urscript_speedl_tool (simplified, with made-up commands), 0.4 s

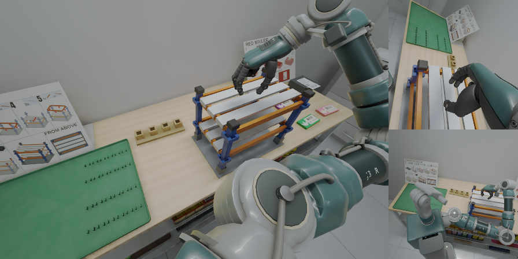R 165 256 386, 0 100 0, -100 0 8, 38, tips 15 21 124, 24 73 125, 6 73 125, -10 40 66, -22 39 60. Base. Head -56 48. Camera 1443, 0 74 67, 100 0 0

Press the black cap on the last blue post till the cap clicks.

speedl(in_tool([0.119, 0.065, -0.003, -0.01, 0.00, -0.71]), a=5)
rq_move(155)
set_thumb([0.000, 0.000, 0.000])
set_index([0.000, 0.000, 0.000])
set_middle([0.000, 0.000, 0.000])
set_ring([0.000, 0.000, 0.000])
set_little([0.000, 0.000, 0.000])
set_base([0.000, 0.000, 0.000])
set_head([0.00, 0.00])
